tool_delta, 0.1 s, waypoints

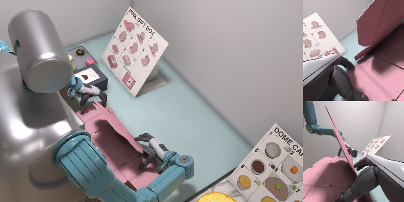R 103 1286 872, -63 76 15, -21 -36 91, 96, tips 21 -12 123, 20 105 124, 4 106 125. L -105 1302 1102, 11 98 -17, -88 2 -48, 87, tips 15 3 124, 21 -97 126, 5 -100 124. Base. Camera 1319, 9 74 67, 99 -11 0

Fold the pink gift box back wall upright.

R501499510510489493500t492499499i501502500m500500500 L499504509495500501497t500501501m499508502 B500501500
